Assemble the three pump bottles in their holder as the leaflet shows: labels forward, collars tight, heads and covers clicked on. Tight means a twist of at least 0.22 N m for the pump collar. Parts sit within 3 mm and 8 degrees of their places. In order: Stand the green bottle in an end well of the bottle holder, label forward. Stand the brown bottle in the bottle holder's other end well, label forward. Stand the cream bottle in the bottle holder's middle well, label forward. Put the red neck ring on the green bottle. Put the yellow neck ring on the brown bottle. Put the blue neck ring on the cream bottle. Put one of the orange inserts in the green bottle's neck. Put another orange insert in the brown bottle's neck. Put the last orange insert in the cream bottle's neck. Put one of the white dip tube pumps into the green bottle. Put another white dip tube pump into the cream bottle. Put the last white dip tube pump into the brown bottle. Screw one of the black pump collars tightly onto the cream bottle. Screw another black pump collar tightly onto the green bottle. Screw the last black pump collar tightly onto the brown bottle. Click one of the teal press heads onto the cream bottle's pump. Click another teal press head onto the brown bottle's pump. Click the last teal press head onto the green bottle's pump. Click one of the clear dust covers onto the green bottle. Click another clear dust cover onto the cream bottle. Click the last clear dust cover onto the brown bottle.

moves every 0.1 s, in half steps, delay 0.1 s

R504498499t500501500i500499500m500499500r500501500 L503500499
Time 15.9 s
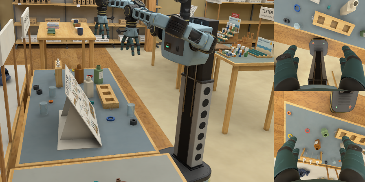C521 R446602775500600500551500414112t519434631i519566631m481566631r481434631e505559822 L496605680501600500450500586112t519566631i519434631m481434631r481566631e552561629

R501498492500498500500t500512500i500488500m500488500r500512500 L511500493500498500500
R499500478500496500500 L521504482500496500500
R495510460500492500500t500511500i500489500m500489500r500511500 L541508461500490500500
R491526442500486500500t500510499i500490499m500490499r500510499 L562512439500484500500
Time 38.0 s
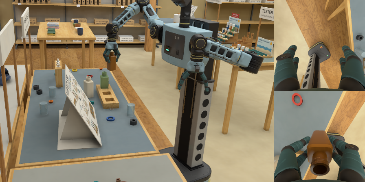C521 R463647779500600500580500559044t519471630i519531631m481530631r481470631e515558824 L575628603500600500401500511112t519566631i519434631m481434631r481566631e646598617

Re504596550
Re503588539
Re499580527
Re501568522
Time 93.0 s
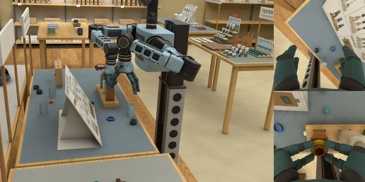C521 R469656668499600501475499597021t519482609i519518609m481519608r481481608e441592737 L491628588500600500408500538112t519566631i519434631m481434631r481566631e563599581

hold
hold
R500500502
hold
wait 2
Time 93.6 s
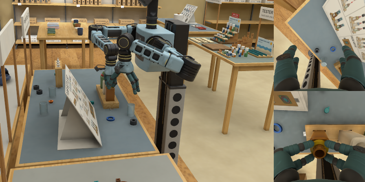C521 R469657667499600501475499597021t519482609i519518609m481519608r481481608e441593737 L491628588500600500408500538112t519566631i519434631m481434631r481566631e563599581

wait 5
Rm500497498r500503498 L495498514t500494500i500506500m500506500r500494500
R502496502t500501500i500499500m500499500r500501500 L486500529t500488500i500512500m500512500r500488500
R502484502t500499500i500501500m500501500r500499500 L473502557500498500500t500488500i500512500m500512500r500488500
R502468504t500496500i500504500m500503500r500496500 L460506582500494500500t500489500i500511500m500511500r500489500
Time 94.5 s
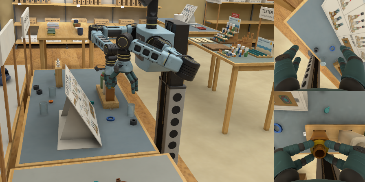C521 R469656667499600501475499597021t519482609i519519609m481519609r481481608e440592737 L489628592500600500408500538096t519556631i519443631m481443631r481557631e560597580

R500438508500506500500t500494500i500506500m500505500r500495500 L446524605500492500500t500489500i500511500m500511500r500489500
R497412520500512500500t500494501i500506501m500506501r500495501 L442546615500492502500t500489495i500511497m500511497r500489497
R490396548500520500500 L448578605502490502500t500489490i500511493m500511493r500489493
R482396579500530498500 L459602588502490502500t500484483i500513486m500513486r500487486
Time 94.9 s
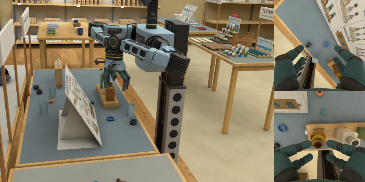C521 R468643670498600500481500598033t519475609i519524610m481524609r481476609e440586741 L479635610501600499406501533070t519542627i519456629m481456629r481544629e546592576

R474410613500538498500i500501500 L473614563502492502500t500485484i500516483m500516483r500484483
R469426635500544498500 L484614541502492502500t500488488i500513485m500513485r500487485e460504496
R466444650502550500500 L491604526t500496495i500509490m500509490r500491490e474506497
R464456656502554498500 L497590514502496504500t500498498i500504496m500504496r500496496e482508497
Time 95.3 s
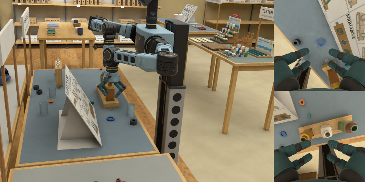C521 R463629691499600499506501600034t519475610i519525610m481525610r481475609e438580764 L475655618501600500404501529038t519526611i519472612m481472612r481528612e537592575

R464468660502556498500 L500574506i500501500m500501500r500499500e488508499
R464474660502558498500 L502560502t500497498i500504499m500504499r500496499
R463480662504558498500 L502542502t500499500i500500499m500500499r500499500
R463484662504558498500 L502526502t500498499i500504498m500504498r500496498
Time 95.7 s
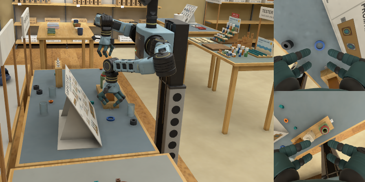C521 R456624718499600498539502592034t519475610i519525610m481525610r481475609e448582794 L475666619500600500404500528034t519525610i519475611m481475611r481525611e536593575

R464490660504558498500 L502514502t500501500i500499499m500499499r500501499
R464492656504556498500 Lt500501500
R468496645504550498500
R471498631504544498500
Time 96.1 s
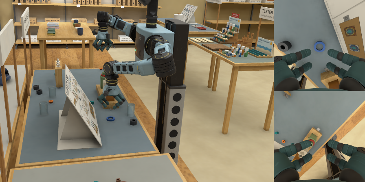C521 R450622745500600498567501575034t519475610i519525610m481525610r481475609e470587817 L475668619500600500404500528035t519525610i519474610m481474610r481526610e535594575

R476498613504538500500
R477498603504534500500
R477500603504530500500
R474500609502530500500e573516522
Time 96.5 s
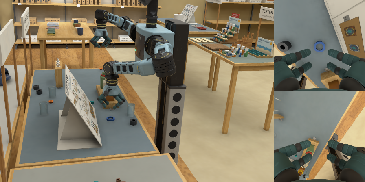C521 R445622764500600499581501559034t519475610i519525610m481525610r481475609e487590824 L475668619500600500404500528035t519526610i519474610m481474610r481526610e535594575

R476500609502528500500e565516517 L502498500
R477500603502524500500e554516511
R484500581502518500500
R489500556502512500500
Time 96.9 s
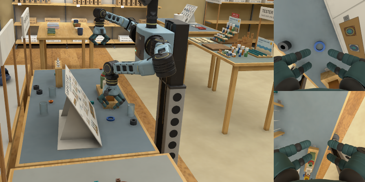C521 R441622781500600499589500546034t519475610i519525610m481525610r481475609e497593826 L475668619500600500404500528035t519526610i519474610m481474610r481526610e535594575

R494500530
hold
hold
R502500502
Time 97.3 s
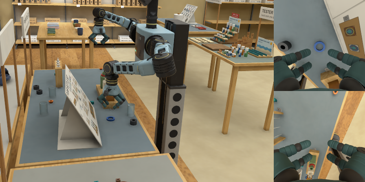C521 R440622785500600500590500544034t519475610i519525610m481525610r481475609e499593827 L475668619500600500404500528035t519526610i519474610m481474610r481526610e535594575

hold
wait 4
L502512500
L502526500
L502550502500498498500
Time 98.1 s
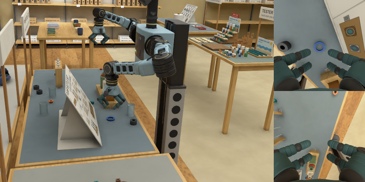C521 R440622785500600500590500544034t519475610i519525610m481525610r481475609e499593827 L475670619500600500404500528035t519526610i519474610m481474610r481526610e535594575

L502568504
L502574502
L502566502
L502548502e478508503
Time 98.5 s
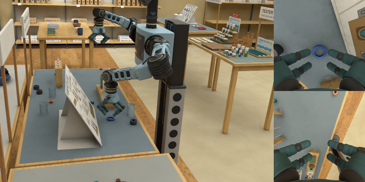C521 R440622785500600500590500544034t519475610i519525610m481525610r481475609e499593827 L475682619501600500404501527035t519526610i519474610m481474610r481526610e530597576

L502532500e486502501
L502516500
hold
hold
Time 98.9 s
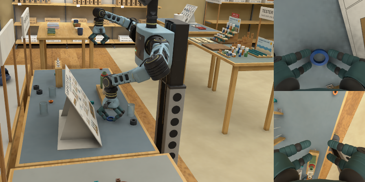C521 R440622785500600500590500544034t519475610i519525610m481525610r481475609e499592827 L475686619501600500404501527035t519526610i519474610m481474610r481526610e528597576

Lt500496499i500504499m500504499r500496499
hold
hold
Lt500495499i500506499m500506499r500494499
Lt500495500
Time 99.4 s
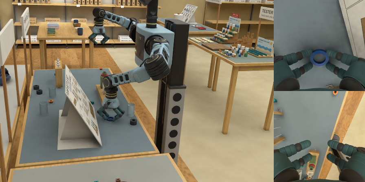C521 R440622785500600500590500544034t519475610i519525610m481525610r481475609e499592827 L475686619501600500404501527028t519522609i519478609m481478609r481523609e528597576

Lt500495500i500505500m500505500r500495500
Lt500500499i500501499m500501499r500499499
Lt500499499i500503498m500503498r500497498
Lt500499498m500504497r500496497
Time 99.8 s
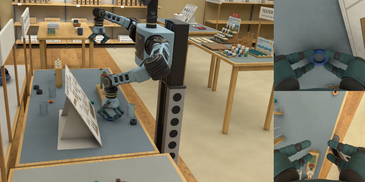C521 R440622785500600500590500544034t519475610i519525610m481525610r481475609e499592827 L475686619501600500404500527022t519519609i519481609m481480609r481519609e528597576

Lt500497499i500504498m500505498
Lr500496498
Li500505498m500505498
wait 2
L502490500
L502476500
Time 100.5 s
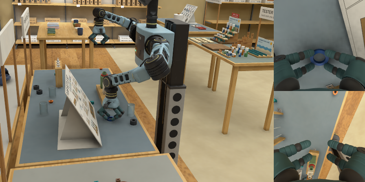C521 R440622785500600500590500544034t519475610i519525610m481525610r481475609e499592827 L475686619501600500404501527021t519519609i519482609m481481609r481519608e528597576

L502448500
L502422504
L499392512
L497370522
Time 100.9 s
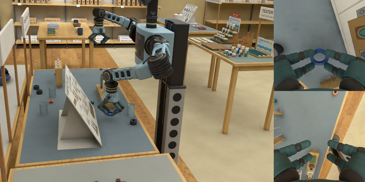C521 R440622785500600500590500544034t519475610i519525610m481525610r481475609e499592827 L475674620500600500404500527020t519519609i519482609m481482609r481519609e532595575

L494358540
L493354558e464458504
L488362581
L487374599
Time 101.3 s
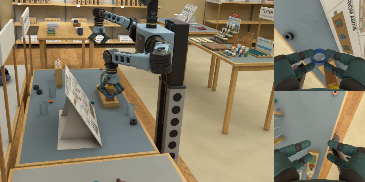C521 R440622785500600500590500544034t519475610i519525610m481525610r481475609e499593827 L473649629500600500404500527020t519519609i519482609m481482609r481519609e528589576

L484394621
L481412637
L478434649
L478450657e359440595
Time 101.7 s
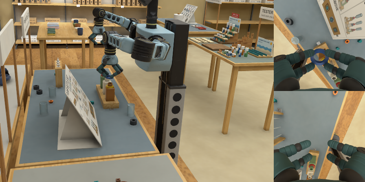C521 R440622785500600500590500544034t519475610i519525610m481525610r481475609e499593827 L469633651500600499404501527020t519519609i519482609m481482609r481519609e505577584

L480468657504500500500e372450607
L480480651e390458614
L483490637
L484498621
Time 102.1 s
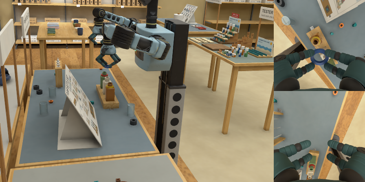C521 R440622786500600500590500544034t519475610i519525610m481525610r481475609e499593827 L465628677501600499404501527020t519519609i519482609m481482609r481519609e485569603

L489506602
L492514582
L495528552
L499538526
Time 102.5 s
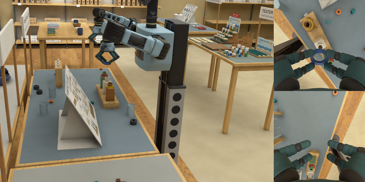C521 R440622786500600500590500544034t519475610i519525610m481525610r481475609e499593827 L463631692501600499404501527020t519519609i519482609m481482609r481519609e476569617

L501536510
L502528502
L502516500
Lt500496497m500504498
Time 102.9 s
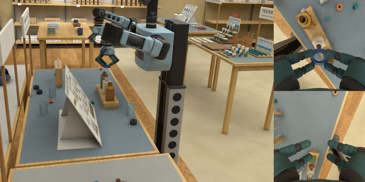C521 R440622785500600500590500544034t519475610i519525610m481525610r481475609e499593827 L463636693500600500404500527020t519519609i519482609m481482609r481519609e475571618

hold
hold
hold
hold
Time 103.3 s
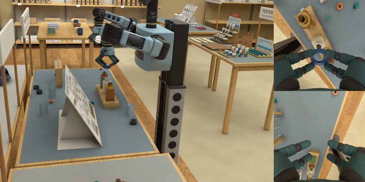C521 R440622785500600500590500544034t519475610i519525610m481525610r481475609e499593827 L463636693500600500404500527020t519518608i519482609m481481609r481518608e475571618

L504498496
hold
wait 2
L502500498
hold
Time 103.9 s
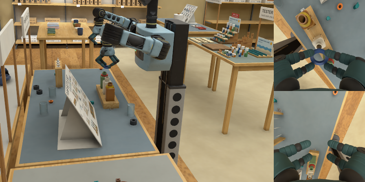C521 R440622785500600500590500544034t519475610i519525610m481525610r481475609e499593827 L463636693500600500404500527020t519518608i519482609m481481609r481518608e475571618

hold
L502510498
L504526498500500498500
L504550498500500496500
L504568498500500496500t500497498i500505497m500505497r500497499
L504566498
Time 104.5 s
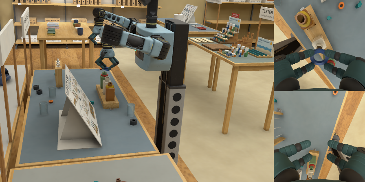C521 R440622785500600500590500544034t519475610i519525610m481525610r481475609e499593827 L463642693502600500404502527020t519518608i519482609m481481609r481518608e474575618

L504554498500500498500
L504536500
L502526498
L502524500
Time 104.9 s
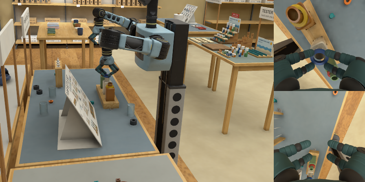C521 R440622785500600500590500544034t519475610i519525610m481525610r481475609e499593827 L463651693503600500404503527020t519518608i519482609m481482609r481519609e472578619

L502526498
L502526498
L502522498
L502516498
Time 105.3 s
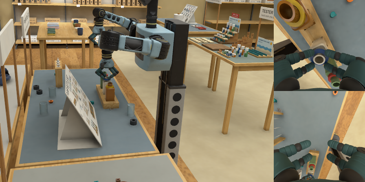C521 R440622785500600500590500544034t519475610i519525610m481525610r481475609e499593827 L463656693503600500404503527020t519518608i519482609m481482609r481519609e472581620

hold
hold
hold
R506508506 Lt500498499i500503498m500504498
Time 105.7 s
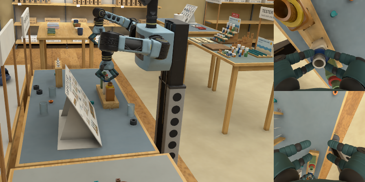C521 R440622785500600500590500544034t519475610i519525610m481525610r481475609e499593827 L463657693503600500404503527020t519518608i519482609m481482609r481519609e472581620

R511522517 L502496500t500499500i500501499m500501499r500499500
R522546537 L502484500t500501500i500499500m500499500r500501500
R531568556500498500500e578516500 L504466498t500503500i500497500m500496500r500503500
R540590574500496500500e594520495 L504436492500496500500t500505500i500494500m500494500r500505500e513464491
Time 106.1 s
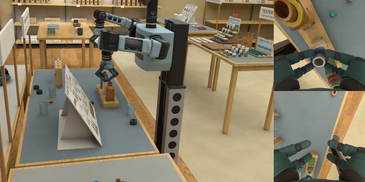C521 R442629791500600499590500544034t519475610i519525610m481525610r481475609e507594827 L463655693503600500404503527022t519519608i519481609m481481609r481519609e472580619

R546604584502494500500e603514489 L507410482500488502500t500506501i500494501m500494501r500506501
R549610591502494500500e599510483 L514394455498476502500i500495501
R547610589502494502500e587502481 L522392423498466500500
R544596578502494502500e565500481 L530406387498456500500m500499500
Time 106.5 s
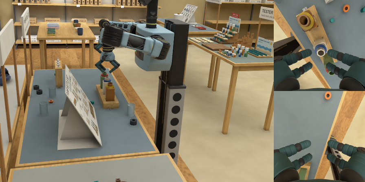C521 R450648806501600499588500547035t519475610i519525610m481525610r481475609e524596825 L465638687502600500401502515033t519525609i519475609m481475610r481525610e478571612

R537580566e549502485 L537422364498450500500
R527558550 L542442350498444500500
R518538533 L544456344498440498500
R511520519 L544468342498438498500
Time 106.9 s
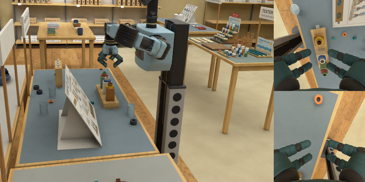C521 R455660816500600499587500549035t519475610i519525610m481525610r481475609e530596822 L471627662501600501401501483034t519525609i519475609m481475610r481525610e499569590

L546476340496436498500
L546482340496436500500
L546488342496436498500
L544492350496440498500
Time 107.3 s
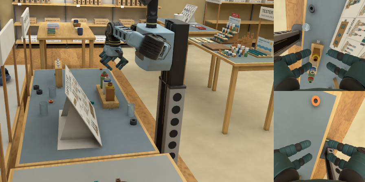C521 R455661817500600500587500549035t519475610i519525610m481525610r481475609e531596822 L478623635500600502414501448034t519525609i519475609m481475610r481525610e527580577

L541494362496446498500
L536496378496454498500
L532498390496462498500
L529500397496466498500
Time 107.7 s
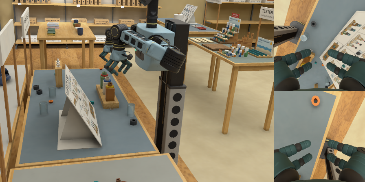C521 R455661817500600500587500549035t519475610i519525610m481525610r481475609e531596822 L484622613500600502433501426034t519525609i519475610m481475610r481525610e547590576

L529502399496468500500e559542517
L529502399496470500500e549540517
L527502403498474500500
L522500421498480498500
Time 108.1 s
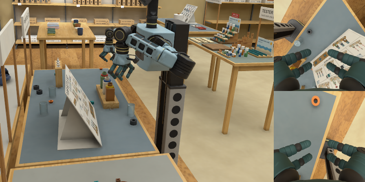C521 R455661817500600500587500549035t519475610i519525610m481525610r481475609e531596822 L489622596500600501447501415034t519525609i519475610m481475610r481525610e557597579

L517500443498486498500
L510500468
hold
hold
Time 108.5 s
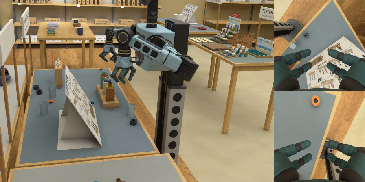C521 R455661817500600500587500549035t519475610i519525610m481525610r481475609e531596822 L491622589500600501452501412034t519525609i519475610m481475610r481525610e560599580

hold
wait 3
R500500498 L500500502
L498500502
hold
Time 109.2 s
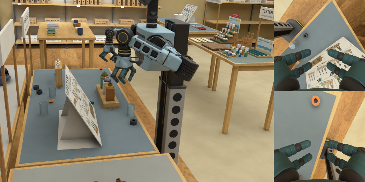C521 R455661817500600500587500549035t519475610i519525610m481525610r481475609e531596822 L491622589501600500452500412034t519525609i519475610m481475610r481525610e559598580

R500500498
hold
hold
hold
B502496500
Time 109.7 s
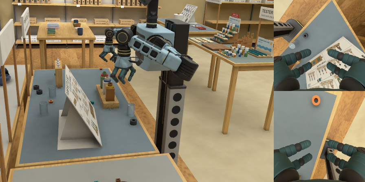C521 R455661816500600500587500549035t519475610i519525610m481525610r481475609e530596822 L490622589501600500452501412034t519525609i519475610m481475610r481525610e559598580

B506485500
B512470499
B516459499
L491496514498500500500 B518456499
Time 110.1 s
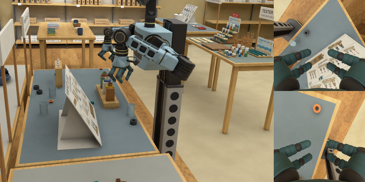C521 R449661826500600500587500549035t519475610i519525610m481525610r481475609e523596832 L484622598500600501452501412034t519525609i519475610m481475610r481525610e552598590

B516460499
L504502494 B511471499
B505487500
hold
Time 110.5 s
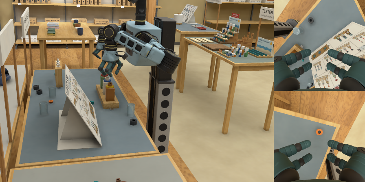C521 R439662839501600499587500549035t519475610i519525610m481525610r481475609e516596843 L474622611501600500452500412034t519525609i519475610m481475610r481525610e544599601

hold
hold
hold
hold
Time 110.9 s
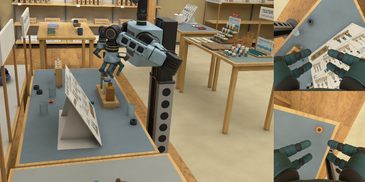C521 R441661837500600500587500549035t519475610i519525610m481525610r481475609e516596843 L475622609500600500452500412034t519525609i519475610m481475610r481525610e544598601

hold
hold
R502498498
hold
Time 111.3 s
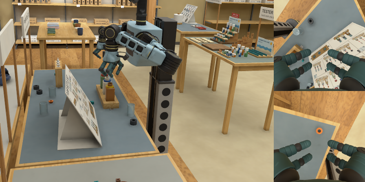C521 R440661837500600500587500549035t519475610i519525610m481525610r481475609e516596843 L475622610500600500452500412034t519525609i519475610m481475610r481525610e544598601

hold
R498490500
R496484500
R490500498
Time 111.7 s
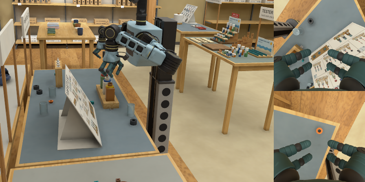C521 R440660837500600500587500549035t519475610i519525610m481525610r481475609e516596843 L475622610500600500452500412034t519525609i519475610m481475610r481525610e544598601

R488526497
R490542500
R496544500
R500534500e492504502
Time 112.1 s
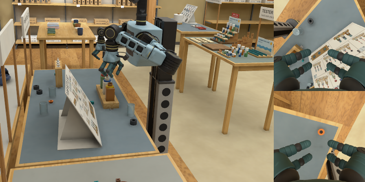C521 R438666837500600500587500549035t519475610i519525610m481525610r481475609e513595844 L475622610500600500452500412034t519525609i519475610m481475610r481525610e544598601

R502524500e500508500
hold
hold
R500502500
